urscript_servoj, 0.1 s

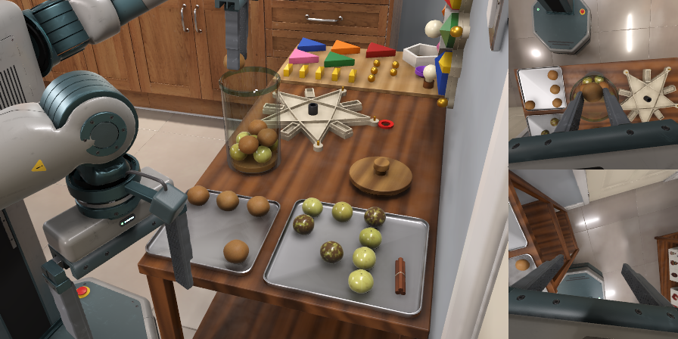R joints 101 40 -86 100 100 -99 76, 605 -220 166, 0 0 -100, -27 -96 0, 128. L joints 115 61 -86 118 117 -108 -107, 451 335 247, -7 -1 -100, -20 98 0, 42. Torso joints 580. Base. Camera 925 -511 636, -39 73 -56, 90 44 -5
servoj([1.7709, 0.7066, -1.5063, 1.7431, 1.7521, -1.7348, 1.3337]) # right
rq_move(0) # right
servoj([2.0073, 1.0721, -1.4970, 2.0570, 2.0501, -1.8873, -1.8665]) # left
rq_move(171) # left
set_torso([0.580])
set_base([0.000, 0.000, 0.0000])

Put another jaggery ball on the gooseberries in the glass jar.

servoj([1.9813, 1.0819, -1.5050, 2.0817, 2.0261, -1.8614, -1.8631]) # left
rq_move(175) # left
set_base([0.000, 0.000, 0.0003])
